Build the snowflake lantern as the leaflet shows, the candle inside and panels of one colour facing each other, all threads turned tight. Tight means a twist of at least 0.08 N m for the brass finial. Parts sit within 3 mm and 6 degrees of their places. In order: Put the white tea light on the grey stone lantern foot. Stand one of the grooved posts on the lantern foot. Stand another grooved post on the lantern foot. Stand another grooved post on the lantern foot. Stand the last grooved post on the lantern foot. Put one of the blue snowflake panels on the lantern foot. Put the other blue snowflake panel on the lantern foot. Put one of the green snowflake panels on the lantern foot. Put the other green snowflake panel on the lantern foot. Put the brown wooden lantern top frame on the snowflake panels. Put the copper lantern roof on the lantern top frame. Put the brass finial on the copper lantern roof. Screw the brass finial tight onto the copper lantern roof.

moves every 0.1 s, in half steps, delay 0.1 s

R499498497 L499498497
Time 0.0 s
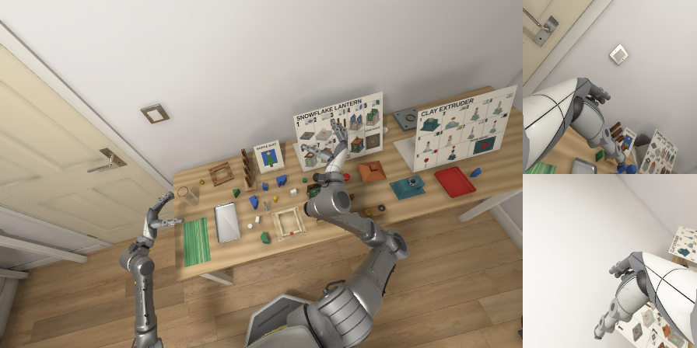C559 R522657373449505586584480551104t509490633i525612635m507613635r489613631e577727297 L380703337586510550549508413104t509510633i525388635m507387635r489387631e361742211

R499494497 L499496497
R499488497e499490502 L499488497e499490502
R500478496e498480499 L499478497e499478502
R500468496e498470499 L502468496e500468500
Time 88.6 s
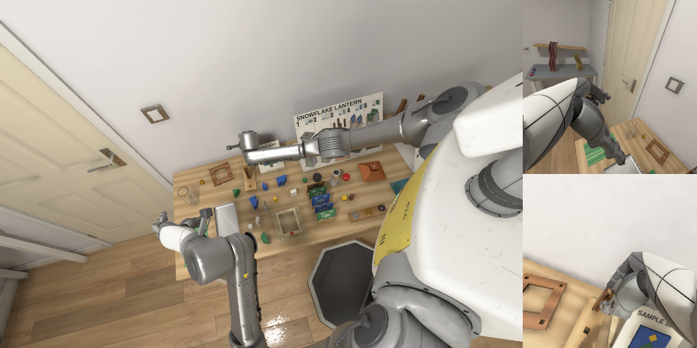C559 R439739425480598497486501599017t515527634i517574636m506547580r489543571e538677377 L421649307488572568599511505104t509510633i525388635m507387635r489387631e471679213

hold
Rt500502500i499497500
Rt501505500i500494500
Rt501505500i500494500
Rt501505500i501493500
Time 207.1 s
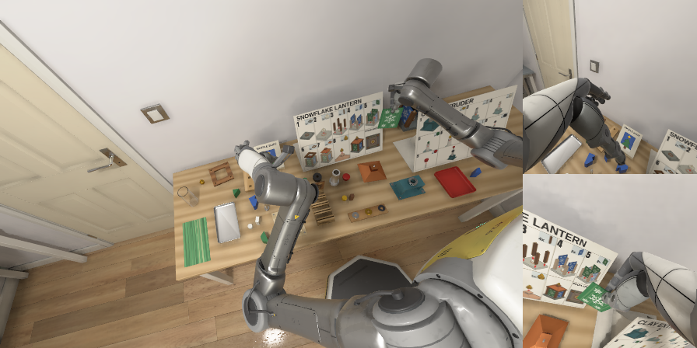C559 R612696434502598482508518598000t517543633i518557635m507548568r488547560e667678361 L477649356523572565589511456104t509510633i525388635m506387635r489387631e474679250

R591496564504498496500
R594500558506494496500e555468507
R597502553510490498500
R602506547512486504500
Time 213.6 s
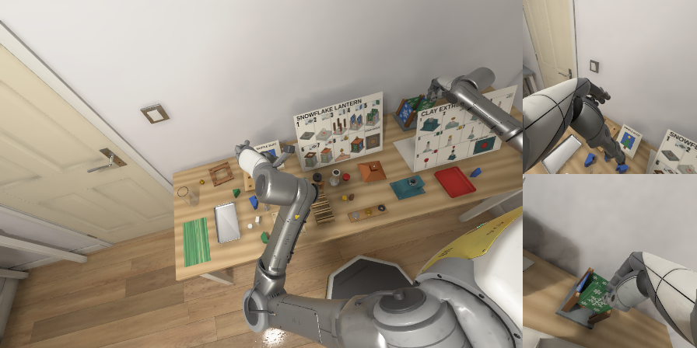C559 R663721461498600509487491599000t517542634i518557635m507548568r488547560e691678346 L477649356523572565589511456104t509510633i525388635m507387635r489387631e474679250

R498526499490500497500t503505499i501494498m500500501
R498522499487500498500t503505499
R500520500486500497500t503506498
R500522500486500497500t503505499
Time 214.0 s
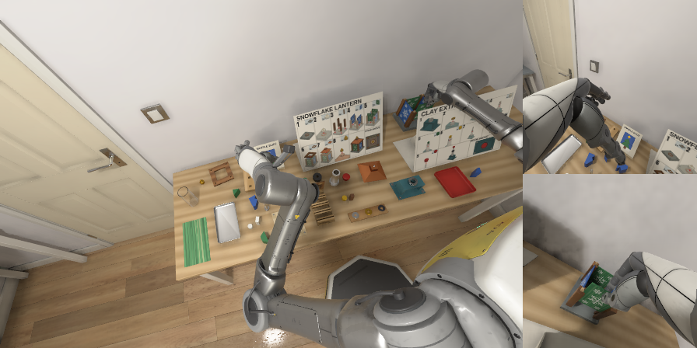C559 R663727461500600502487498599000t517542634i518558635m507548569r488546561e689677349 L477649356523572565589511456104t509510633i525388635m507387635r489387631e474679250

R499522502486500497500t503505499
R498524499487500498500t503505499
R498522499489500499500t503505498
R498518499491500500500t503505498
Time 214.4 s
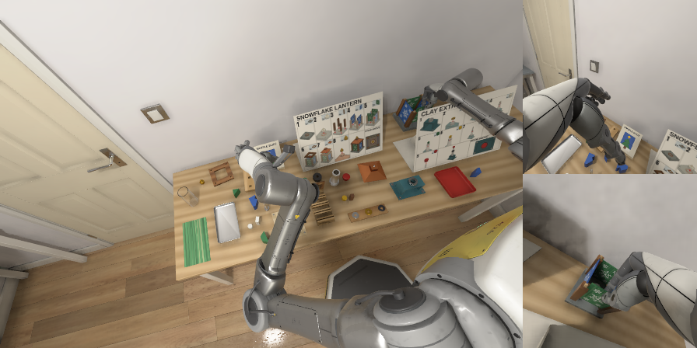C559 R663733461501600491487509599000t517542634i518558635m507548569r488546561e685675354 L477649356523572565589511456104t509510633i525388635m506387635r489387631e474679250

R499514497494500499500t503505498
R499514497496500498500t503505499
R499512497t503506499
R499506497t503506498i500494498
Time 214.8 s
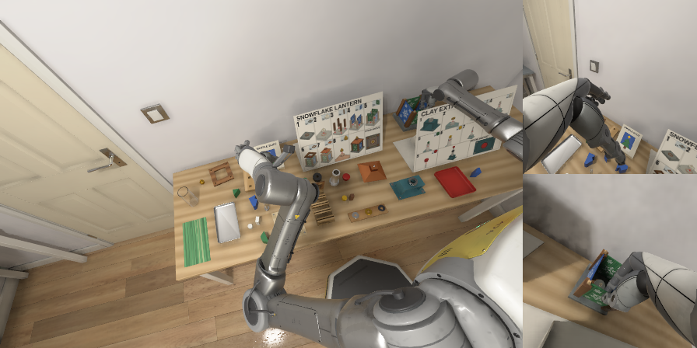C559 R663737461501599486487514598000t517542634i518558635m507548569r488546561e682675357 L477649356523572565589511456104t509510633i525388635m506387635r489387631e474679250

Rt503506498
Rt503506498
Rt503505498
Rt503504499i501495499
Rt501501500i500498500
Rt500500501i500501500
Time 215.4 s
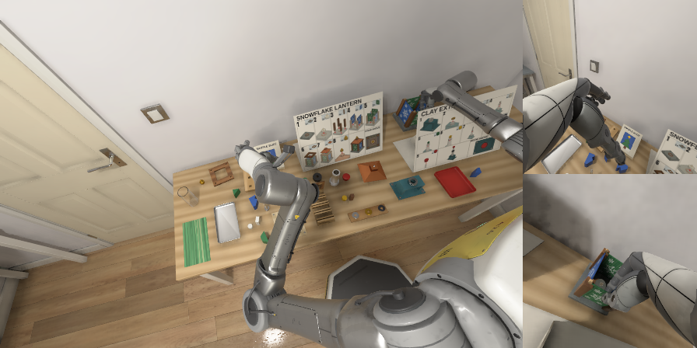C559 R663738461502599486487514598000t517542634i518557636m507548569r488546561e682675357 L477649356523572565589511456104t509510633i525388635m507387635r489387631e474679250

Rt500500499
Rt500500499i500502499
Rt500499499i500502500
Rt499497500i499504500
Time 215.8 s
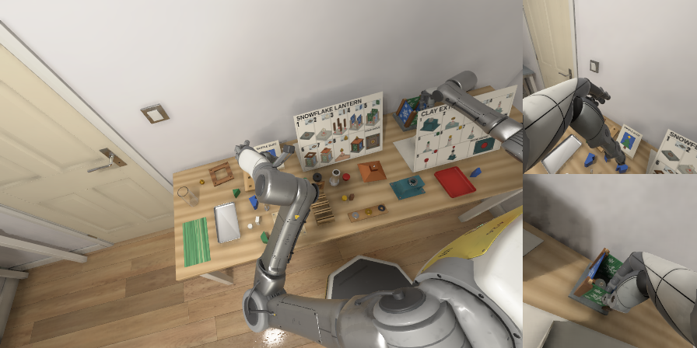C559 R663738461502599486487514598000t517540634i518559635m507548569r488546561e682675357 L477649356523572565589511456104t509510633i525388635m507387635r489387631e474679250

Rt499496500i499504500
Ri499504500m500500502r500499504
Rm500499507r500499506
Ri500502500m500500505r501499506
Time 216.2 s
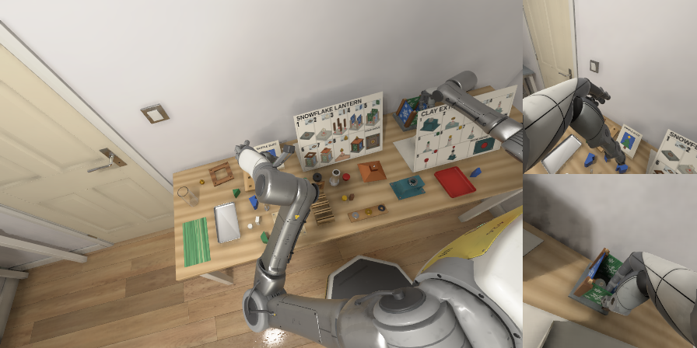C559 R663738461502599486487514598003t516536634i517564635m507548572r488545564e682675357 L477649356523572565589511456104t509510633i525388635m506387635r489387631e474679250

Ri500501500m500500503r501499505
Rm500500502r501499504
Rt500500501m500500502r500499503
Rm500500502
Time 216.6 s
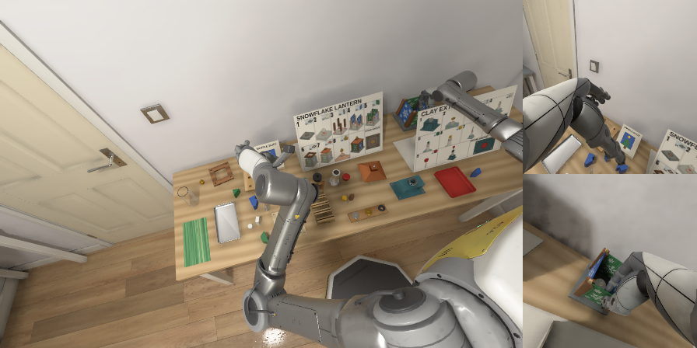C559 R663738461502599486487514598004t516536634i517565635m507548575r490544570e682675357 L477649356523572565589511456104t509510633i525388635m507387635r489387631e474679250

R499494497m500500502
R498472499m500500502r500500501
R498450499m500500502
R496434498m500500502
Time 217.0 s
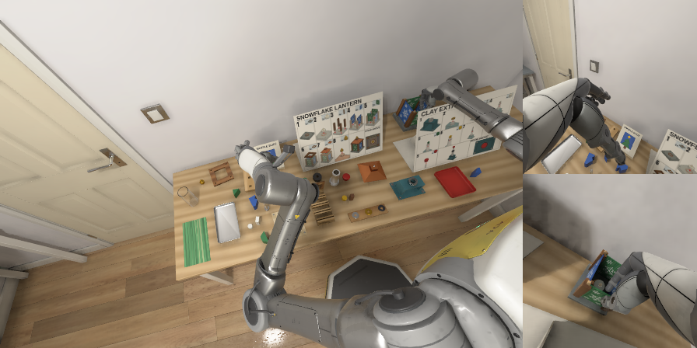C559 R663733461502599486487514598004t516536635i517565635m507548578r489544571e684674357 L477649356523572565589511456104t509510633i525388635m506387635r489387631e474679250

R489428495498500499500
R468424488497500496500m499499502
R443428480498500495500
R421438469496498494500
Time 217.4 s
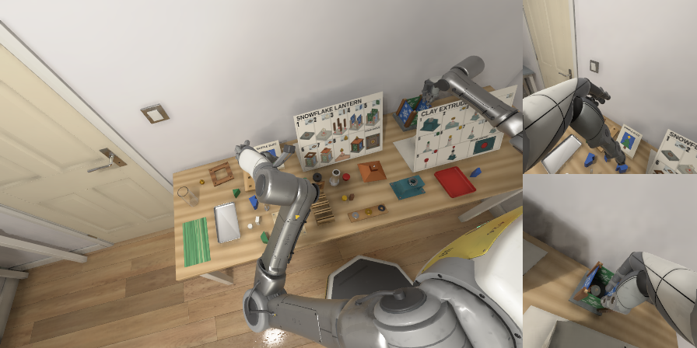C559 R658720460504599485487515598003t516536635i517565635m507547580r489544572e686672358 L477649356523572565589511456104t509510633i525388635m507387635r489387631e474679250

R407444462497498492500
R403448458499500493500
R403448456501504494500
R407448449506506496500
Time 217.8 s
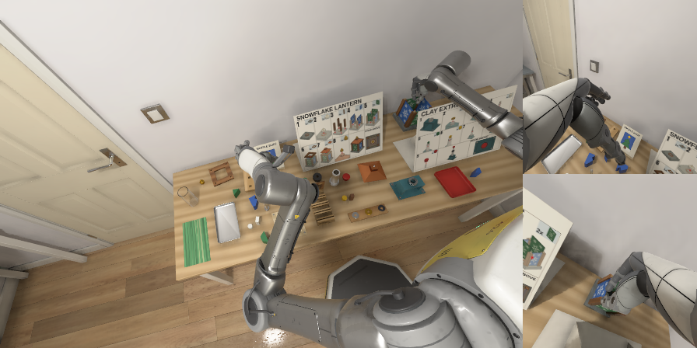C559 R640709452509599485488516598003t516536635i517565635m506547581r489544572e682673359 L477649356523572565589511456104t509510633i525388635m506387635r489387631e474679250

R412446443514510498500e469520495
R421446435521514502500e473528482
R431448432526518506500e472536475
R444456434527520509500e473538469
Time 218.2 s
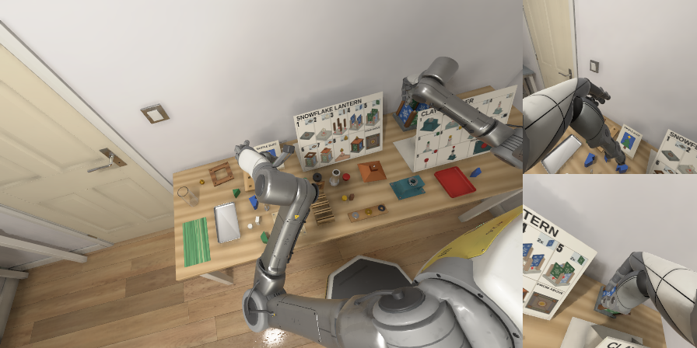C559 R622698441508600497497503600003t516536635i517565635m506547581r489544572e676678357 L477649356523572565589511456104t509510633i525388635m506387635r489387631e474679250

R455462442527520509500
R468472457523516507500
R478482469515510505500
R488492483507504504500
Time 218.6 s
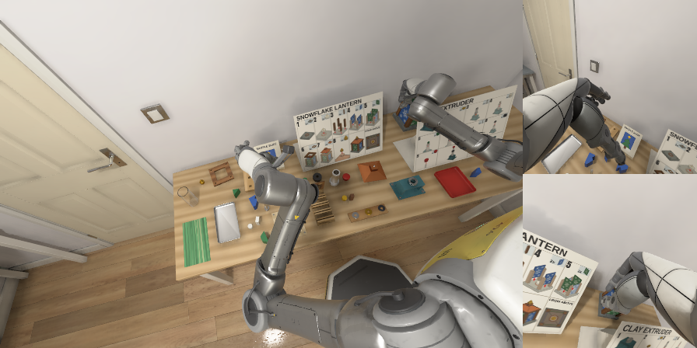C559 R613690430502599516511483598003t516536635i517565635m506547581r489544572e671686349 L477649356523572565589511456104t509510633i525388635m506387635r489387631e474679250

hold
hold
hold
hold
hold
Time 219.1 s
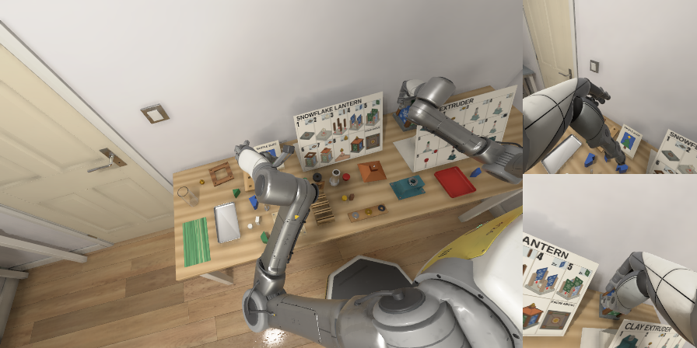C559 R613690430502599517511483598003t516536635i517565635m506547581r489544572e671687349 L477649356523572565589511456104t509510633i525388635m506387635r489387631e474679250

hold
R501500498
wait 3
B501502501
B504507505
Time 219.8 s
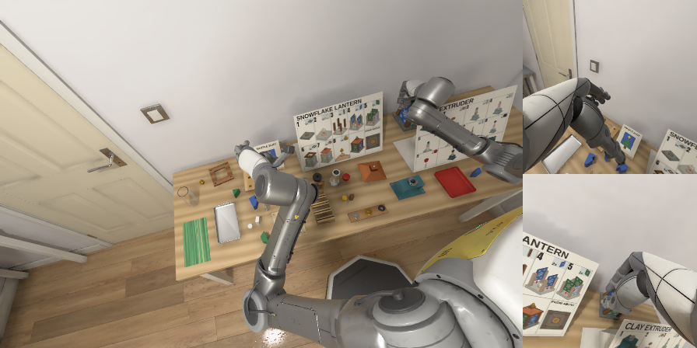C559 R613690430502599517511483598003t516536635i517565635m506547581r489544572e671687349 L477649356523572565589511456104t509510633i525388635m507387635r489387631e474679250

B509515511
B513524517
B517532523
B521539528
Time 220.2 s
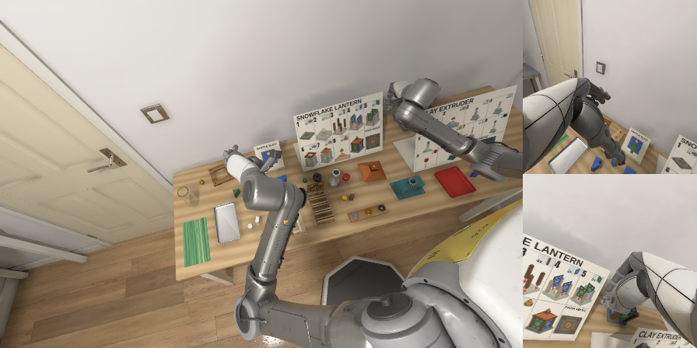C559 R598690430501599517508483598003t516536635i517565635m506547581r489544572e661687351 L465649351520573566591511460104t509510633i525388635m507387635r489387631e468679246

B524545532
B527551536
B529555540
B531560543
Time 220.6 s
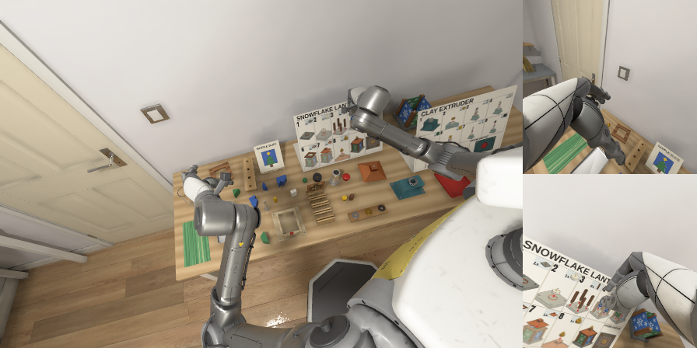C559 R557690428499599517498483598003t516536635i517565635m506547581r489544572e630687355 L433649336514572568594511469104t509510633i525388635m507387635r489387631e448679233

B532562544
B532563545
B532562545
B532562544
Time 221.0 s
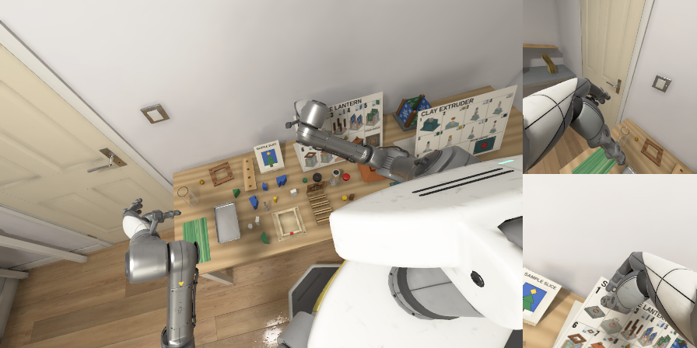C559 R504690418497599517485483597003t516536635i517565635m506547581r489544572e588687356 L393650311505572569598511481104t509510633i525388635m506387635r489387631e422679211

B531559542
B529556540
B526551537
B524545532
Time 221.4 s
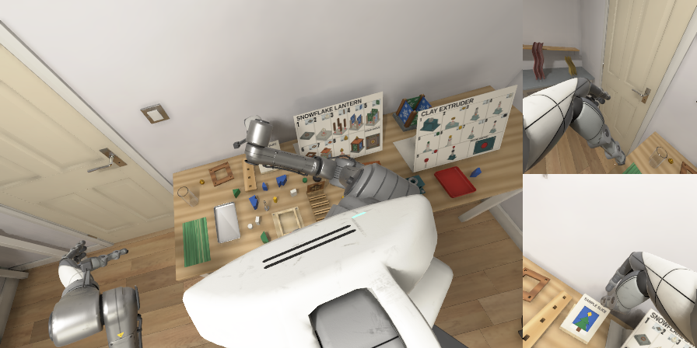C559 R456690403495599517473483595003t516536635i517565635m506547581r489544572e546687351 L360649283496572569599511493104t509510633i525388635m506387635r489387631e400679187

B521539528
B517532523
B512524517
B509515511
